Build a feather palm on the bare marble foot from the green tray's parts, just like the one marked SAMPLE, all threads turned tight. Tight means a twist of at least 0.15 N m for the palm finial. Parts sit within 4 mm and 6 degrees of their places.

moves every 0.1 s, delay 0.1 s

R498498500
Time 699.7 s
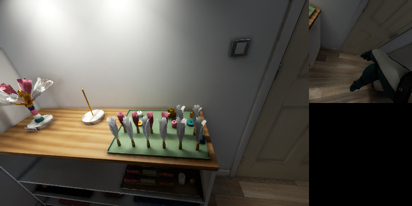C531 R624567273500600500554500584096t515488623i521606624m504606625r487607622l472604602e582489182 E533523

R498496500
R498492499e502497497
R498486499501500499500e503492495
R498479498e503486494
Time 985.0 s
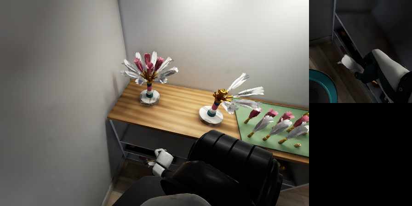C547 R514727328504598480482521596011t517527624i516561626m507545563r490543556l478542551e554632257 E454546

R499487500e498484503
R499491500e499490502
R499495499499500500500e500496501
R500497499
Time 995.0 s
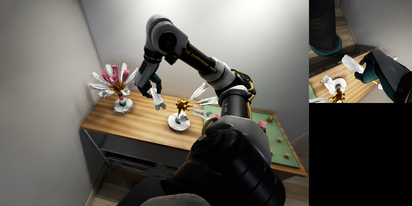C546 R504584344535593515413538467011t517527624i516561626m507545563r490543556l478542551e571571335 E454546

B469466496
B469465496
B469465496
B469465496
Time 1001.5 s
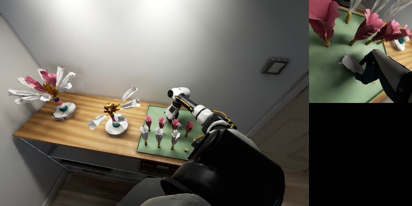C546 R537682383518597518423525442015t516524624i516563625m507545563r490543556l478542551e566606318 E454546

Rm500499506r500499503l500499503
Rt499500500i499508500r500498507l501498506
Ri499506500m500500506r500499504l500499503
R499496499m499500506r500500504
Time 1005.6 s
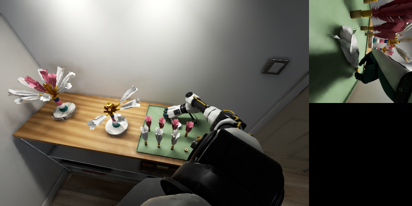C546 R527682398460568562416500446012t515527624i515565625m506544574r490540566l479539559e571603317 E454546

Rt501506499i501493499m500500498r500500498l500500498
Rt500498500i500501500m500500501r500500501l500499500
Rt500502500i500499500m501500500r500500499
Rt500497501i499505501m500500501r500500501l500500501
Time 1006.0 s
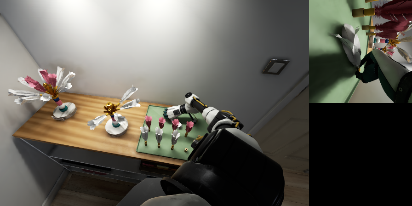C546 R527683398460568562416500446008t515530623i516562625m506543573r490540565l479539559e571604318 E454546

Rt500499501i499502501
Rt500503501i500498501
Ri500496500
Rt500505500i501494500
Rt499506500i500494500
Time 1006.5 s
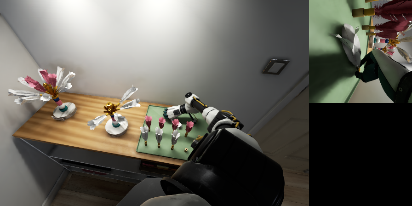C546 R527683398460568562416500446006t515532625i516562626m506543574r490540566l478539559e571604318 E454546

Ri500495500
Rt500505500i501494500
Rt501504498i501495498
Rt501508497i501491497m500500498r500500498l501500498
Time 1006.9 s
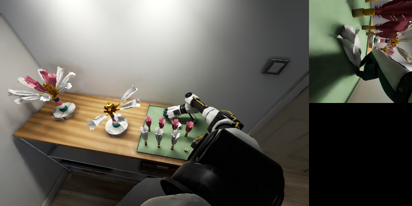C546 R527683398460568562416500446001t515535625i516558627m506543574r490540566l478539559e571604318 E454546

Rt502512496i502488495m500500497r500500497
Ri502489496m500500497l501500497
R499497499t501512496i502488496m500500497r500500497
R499494499m500500497r500500497l501500498
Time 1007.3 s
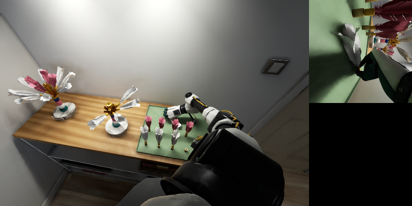C546 R527683398460568562416500446000t515536624i516557626m506544571r490540563l479539557e571603318 E454546

R499490499m500500497l501500498
R500485498m500500497r500500497l500500498
R499482499
R500481499m500500497r500501497l500500498
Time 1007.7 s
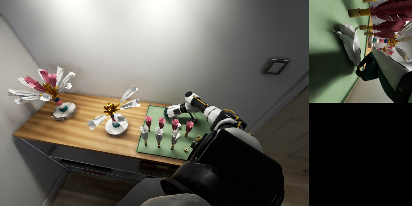C546 R527679398460568562416500446000t515536624i516557626m506544568r490540560l479539554e575600317 E454546

R499482499
R499486498
R499491499m500501497r499501498l500501499
R499496499
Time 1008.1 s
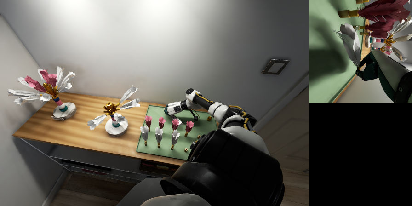C546 R527673398460568562416500446000t515536624i516557626m506544565r490541558l479539553e579596317 E454546

hold
Rr500501499l500501499
hold
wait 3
R496494500499501500500
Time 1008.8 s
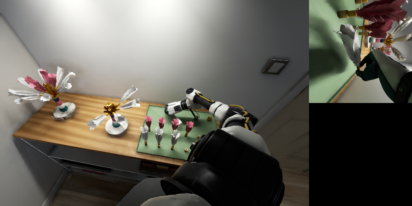C546 R527673398460568562416500446000t515536624i516557626m506545563r490542556l478541551e579596317 E454546

R492490501498503499500
R487483502496505498500
R483478502494507497500
R479473503492508497500
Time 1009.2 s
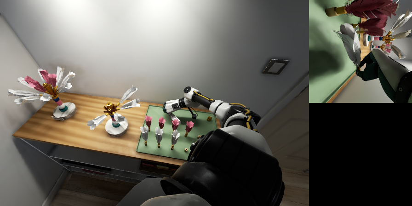C546 R522668399466572560413499451000t515536624i516557626m506545563r490542556l478541551e582593318 E454546

R477471503492509497500
R477470502493510498500
R478470500493510498500
R479470498493510498500
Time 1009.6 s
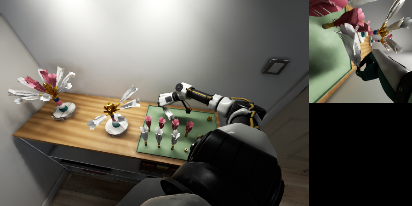C546 R513655400477580555406498465000t515536624i516557626m506545563r490542556l478541551e584588319 E454546

R479470497493510498500
R479469496493511498500
R480469495493511498500
R479466494493512498500
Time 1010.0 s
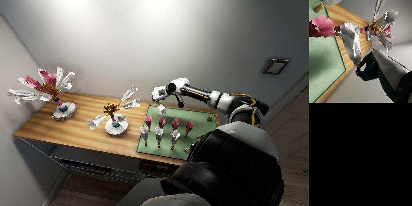C546 R506644399487585550403498478000t515536624i516557626m506545563r490542556l478541551e584585321 E454546

R478464492493513499500
R477463489493515499500
R476462487494516499500
R474462484494517499500
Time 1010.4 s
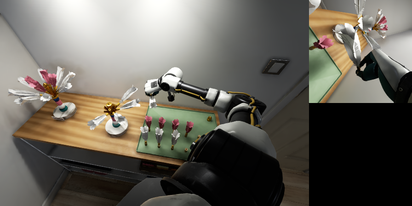C546 R498630395498590544400499498000t515536624i516557626m506545563r490542556l478541551e581587322 E454546

R474464483494518500500
R473466482495519501500
R471470482496519501500
R469475483496518501500
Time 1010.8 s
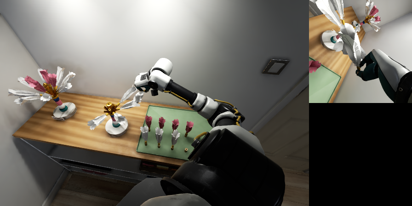C546 R487616388508593536403498525000t515536624i516557626m506545563r490542556l478541551e565603322 E454546

R467479484496518501500
R464485487496519502500
R461490490496519502500
R458494493496519501500
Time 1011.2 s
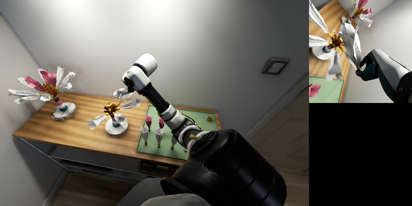C546 R471609382513596526415497553000t515536624i516557626m506545563r490542556l478541551e527617316 E454546

R455498496497519501500
R453501498497518501500
R452503500497518500500
R455504500498517500500
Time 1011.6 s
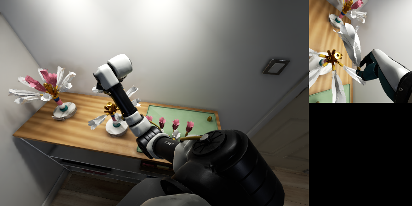C546 R455609381517597518430499571000t515536624i516557626m506545563r490542556l478541551e496614307 E454546

R460504500499515500500
R470503500500511500500
R480501500500507500500
R491500499500503500500
